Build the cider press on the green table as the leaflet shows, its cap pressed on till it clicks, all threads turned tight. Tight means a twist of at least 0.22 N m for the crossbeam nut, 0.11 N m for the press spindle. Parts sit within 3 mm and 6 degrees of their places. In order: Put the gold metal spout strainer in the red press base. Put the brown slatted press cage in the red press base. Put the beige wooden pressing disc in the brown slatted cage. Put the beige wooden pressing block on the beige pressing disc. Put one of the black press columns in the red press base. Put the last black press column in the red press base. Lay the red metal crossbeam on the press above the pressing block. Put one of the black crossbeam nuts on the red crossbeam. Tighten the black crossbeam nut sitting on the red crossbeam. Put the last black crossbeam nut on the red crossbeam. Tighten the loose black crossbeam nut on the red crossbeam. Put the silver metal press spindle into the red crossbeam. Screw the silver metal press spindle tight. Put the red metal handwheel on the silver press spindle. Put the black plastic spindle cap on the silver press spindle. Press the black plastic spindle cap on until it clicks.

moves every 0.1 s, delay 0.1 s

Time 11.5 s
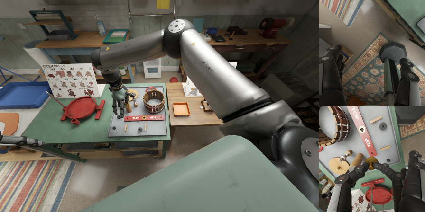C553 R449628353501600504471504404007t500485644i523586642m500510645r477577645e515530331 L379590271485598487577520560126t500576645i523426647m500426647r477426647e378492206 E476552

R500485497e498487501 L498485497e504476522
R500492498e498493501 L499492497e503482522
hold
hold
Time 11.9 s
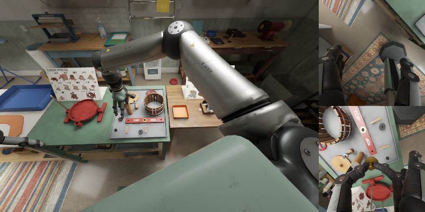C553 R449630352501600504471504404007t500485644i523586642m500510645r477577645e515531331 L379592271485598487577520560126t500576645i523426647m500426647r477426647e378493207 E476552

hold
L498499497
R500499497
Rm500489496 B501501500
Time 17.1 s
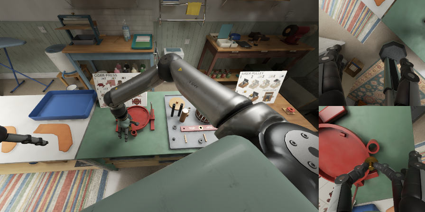C553 R452665331501600504472504404007t500485644i523586642m500510645r477577645e518552334 L384591272485598487577520560126t500576645i523426647m500426647r477426647e387490211 E476552

R504501501
hold
hold
R509503495
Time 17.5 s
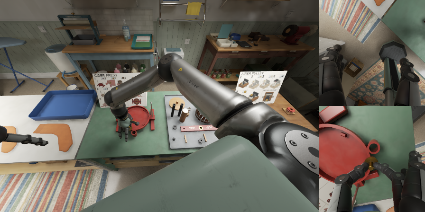C553 R452665332501600504472504404007t500485644i523586642m500510645r477577645e518552334 L384591272485598487577520560126t500576645i523426647m500426647r477426647e387490211 E476552

R515506492
R517507492
R515507492499500500500
R510507495
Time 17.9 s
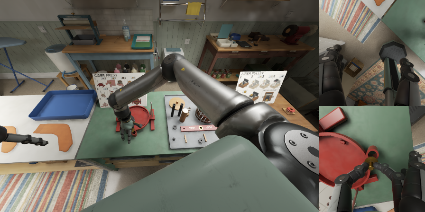C553 R458668329500600503472503404007t500485644i523586642m500510645r477577645e522554336 L384591272485598487577520560126t500576645i523426647m500426647r477426647e386490211 E476552

R505507498
R502507499
R502506499
R502505499
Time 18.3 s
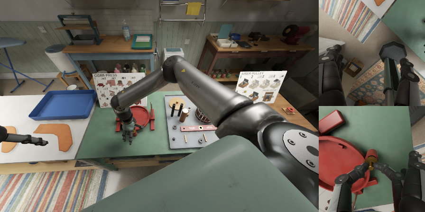C553 R458671328501600503472503404007t500485644i523586642m500510645r477577645e522556336 L384591272485598487577520560126t500576645i523426647m500426647r477426647e387490211 E476552

R502504499
R503505499
R503506500
hold
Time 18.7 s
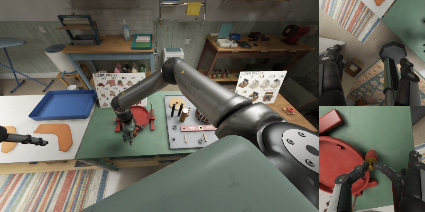C553 R458672328501600503472503404007t500485644i523586642m500510645r477577645e522557335 L384591272485598487577520560126t500576645i523426647m500426647r477426647e386490211 E476552

R502502499
hold
hold
R503505499
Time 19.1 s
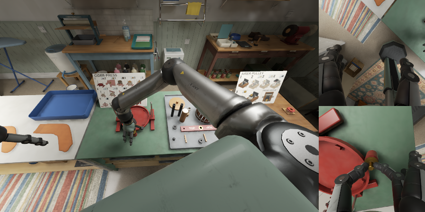C553 R458673328501600503472503404007t500485644i523586642m500510645r477577645e522557335 L384591272485598487577520560126t500576645i523426647m500426647r477426647e387490211 E476552

R503510499t500505499m500491496
R502508499t500502500m500497499
Rt500500499m500501500
Rt500499500
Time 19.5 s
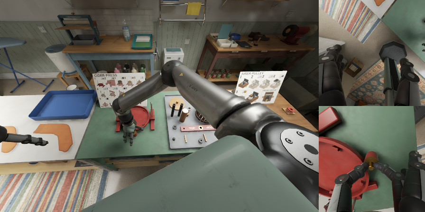C553 R458676328501600503472503404008t500484645i523586642m500510645r477577645e521559335 L384591272485598487577520560126t500576645i523426647m500426647r477426647e386490211 E476552

Rm500501500
R503501499t500499500
Rt500497500i500501499m500503500r500502499
Rt500496500m500503500
hold
Rt500499500
Rt500501500
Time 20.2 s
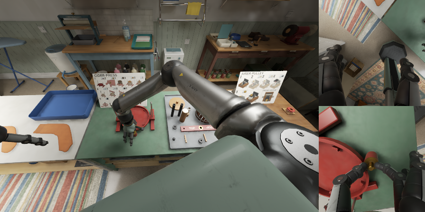C553 R458676328501600503472503404015t500480645i523587641m500513645r477579644e521559335 L384591272485598487577520560126t500576645i523426647m500426647r477426647e387490212 E476552

hold
Rm500502500
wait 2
R502493499t500498500i500504498m500504501r500506498
R502485499t500497500i500509494m500505501r500512494
R502483500i500510492m500504501r500514492
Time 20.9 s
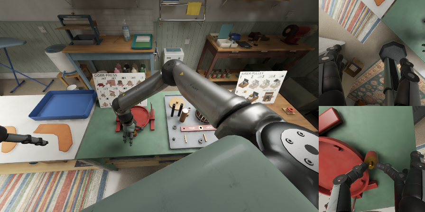C553 R458673328500600503472503404018t500481645i523590639m500517646r477583643e522558335 L384591272485598487577520560126t500576645i523426647m500426647r477426647e387490211 E476552

R503486499i500509493r500513491
R503491499i500507494r500512491
Ri500507494
Ri500504496r500505496
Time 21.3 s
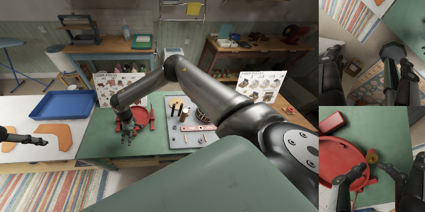C553 R458668328500600503472503404023t500479645i523598633m500519646r477599633e523554336 L384591272485598487577520560126t500576645i523426647m500426647r477426647e386490212 E476552

Ri500504496r500503498
R502501499m500501501
Rt500492503i500500499m500508503r500497503
Rt500475506i500494505m500523505r500488509
Rt500461504i500484510m500542502r500480513
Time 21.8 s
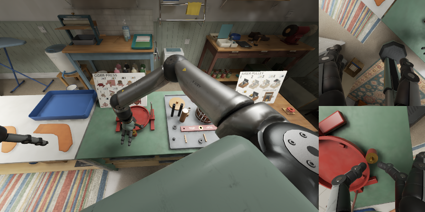C553 R458668328501600503472503404031t500475646i523596634m500524648r477600632e523554336 L384591272485598487577520560126t500576645i523426647m500426647r477426647e387490211 E476552

Rt500456498i500480510m500544497r500482511
Ri500483508m500532495r500489505
Rt500480496
Rt500488496m500507498r500502498
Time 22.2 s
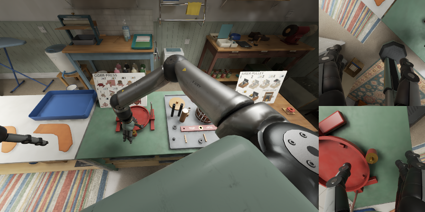C553 R458668328501600503472503404114t500436648i523577645m500567648r477577647e523554336 L384591272485598487577520560126t500576645i523426647m500426647r477426647e387490211 E476552

Rt500493498r500504497
R505500500t500498498i500498500m500499499r500498498
R517497501t500504499i500494500m500494500r500495498e497496499
R532493503t500508500i500491500m500491500r500491498e510491505
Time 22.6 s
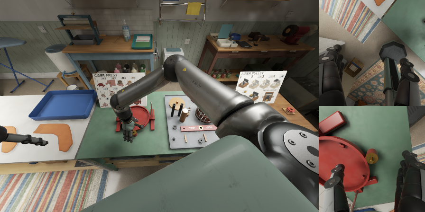C553 R459668328501600503472503404126t500425645i523574647m500573647r477574648e523554336 L384591272485598487577520560126t500576645i523426647m500426647r477426647e387490211 E476552

R547489506t500510500i500490500m500490500r500492498e527492511
R558486507t500504500i500496500m500495500r500498499e539490513
R562485508i500496500m500496500r500497500e544487511
R562485508t500501500r500497500e545488507
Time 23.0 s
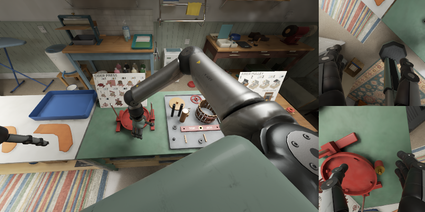C553 R477664331500600503472503404109t500435645i523563647m500562647r477563647e540548342 L384592272485598487577520560126t500576645i523426647m500426647r477426647e387490212 E476552

R562485510t500502500e545486503
R560485512t500504500
R559485513499500500500i500498500m500498500
R561485515t500500499i500499500m500499500e555500491
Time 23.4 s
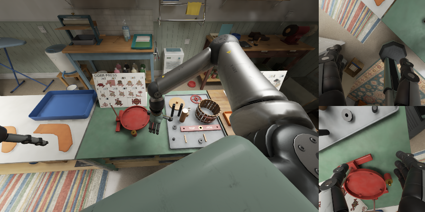C553 R503656335500600503472503404107t500436645i523561647m500561647r477561647e566541343 L384591272485598487577520560126t500576645i523426647m500426647r477426647e386490211 E476552

R562486516t500500499
R562489516499500499500m500501500e549503483
R561493518e545508480
R561496521e539505479
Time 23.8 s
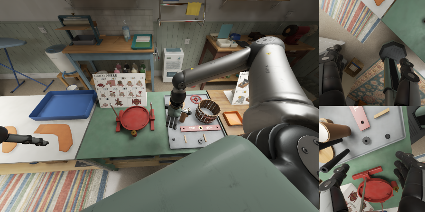C553 R529650342500600502472502404105t500437645i523560647m500560647r477560647e597541335 L384592272485598487577520560126t500576645i523426647m500426647r477426647e386490212 E476552

R561499523499500500500
R560502524
R559507525
R558510526
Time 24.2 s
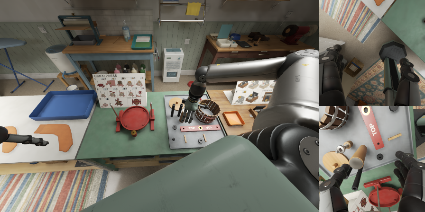C552 R554649352499600500472500404105t500438645i523560647m500560647r477560647e618545320 L383592273485598487577520560126t500576645i523426647m500426647r477426647e385491212 E476552

R557513528
R554514529
R553515529500500500500
R551514528
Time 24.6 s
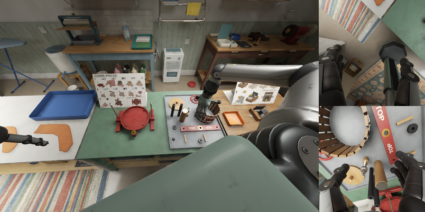C552 R579654365499600500472500404105t500438645i523560647m500560647r477560647e625548313 L383592273485598487577520560126t500576645i523426647m500426647r477426647e385491212 E476552

R542511523e489506514
R531508516
R516505508
R505502502
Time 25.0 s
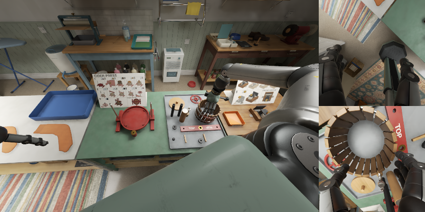C553 R597659375499600500472500404105t500437645i523560647m500560647r477560647e625550313 L383592273485598487577520560126t500576645i523426647m500426647r477426647e385491211 E476552

hold
hold
hold
hold
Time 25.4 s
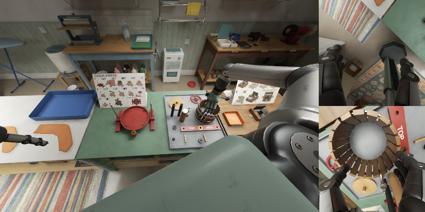C553 R598659375500600500472500404105t500437645i523560647m500560647r477560647e625550313 L383592273485598487577520560126t500576645i523426647m500426647r477426647e385491212 E476552

hold
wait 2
R508501502499500500500
R515501504
R518500504
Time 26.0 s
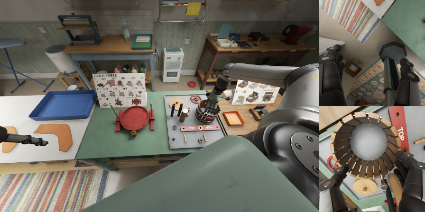C553 R601659376500600500472500404105t500437645i523560647m500560647r477560647e624550313 L383592273485598487577520560126t500576645i523426647m500426647r477426647e385491212 E476552

R516500503
R510500502
hold
R502501500
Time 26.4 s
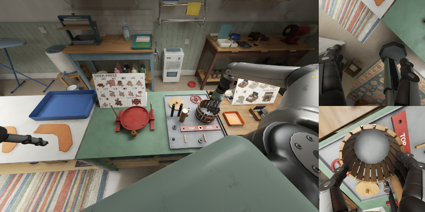C553 R604659377500600500472499404105t500437645i523560647m500560647r477560647e624551313 L383592273485598487577520560126t500576645i523426647m500426647r477426647e385491212 E476552

hold
R501503499 L503500499
R500514499
R500526500
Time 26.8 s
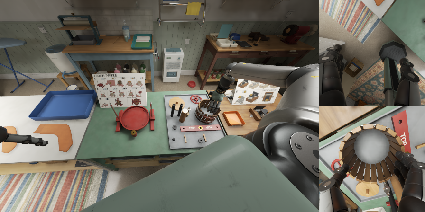C553 R604660378500600500472500404105t500437645i523560647m500560647r477560647e625551313 L383592272485598487577520560126t500576645i523426647m500426647r477426647e385491212 E476552

R501534500
R501535500t500499500i500502500m500502500r500502500
R501528499t500497500i500503500m500503500r500503500
R501519499501500500500t500499500i500502500m500501500r500502500
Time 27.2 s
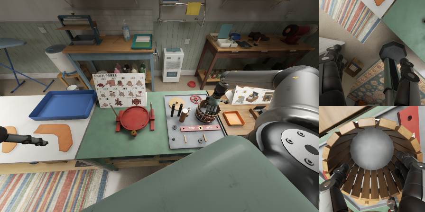C553 R604674378500600499472499404106t500437645i523561647m500561647r477561647e620555318 L383592272485598487577520560126t500576645i523426647m500426647r477426647e385491211 E476552

R502510499t500496500i500504500m500504500r500504500
Rt500493501i500507500m500507500r500507500
Rt500491501i500510500m500509500r500508500
Rt500491500i500507500m500508500r500512499
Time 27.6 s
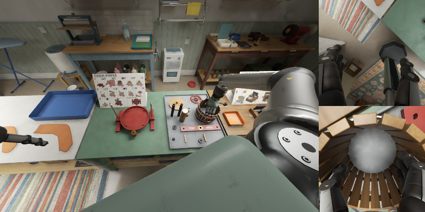C553 R604677378500600500472500404117t500432645i523566647m500568647r477566647e619557319 L383592272485598487577520560126t500576645i523426647m500426647r477426647e385491211 E476552

Rt500492499i500509498r500512498
Rt500490497i500511497r500513496
Rt500488496i500512497r500513495
R501502498t500486494i500512496m500502499r500514494
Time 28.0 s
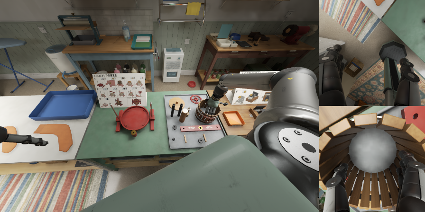C553 R604677378500600501472501404122t500433648i523568649m500573647r477568650e619557319 L383592272485598487577520560126t500576645i523426647m500426647r477426647e385491212 E476552

R501500498t500484493i500513494r500515493
R501496498t500483492i500514493m500503499r500516492
R501489499t500481491i500515493r500518492
R501481500t500480491i500516493r500518492
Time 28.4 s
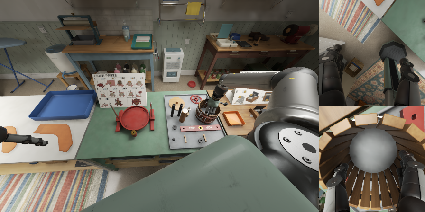C553 R604676377500600500472500404122t500434648i523569649m500574647r477569649e619556318 L383592272485598487577520560126t500576645i523426647m500426647r477426647e385491211 E476552

R501479499t500478490r500518491
R502482499t500477490i500517492r500519491
R502490499t500476489r500520490
Ri500518491
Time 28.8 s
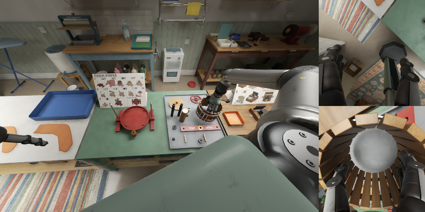C553 R604668378500600500472500404122t500435648i523570649m500574647r477570648e622554316 L383592272485598487577520560126t500576645i523426647m500426647r477426647e385491211 E476552

R501500499t500474488i500519491r500521490
Rt500473487i500519490r500522489
R500497500t500472486i500520490
R497485502500502500500t500471485r500523488
R493471506500503500500t500470484i500521489m500500499r500524487
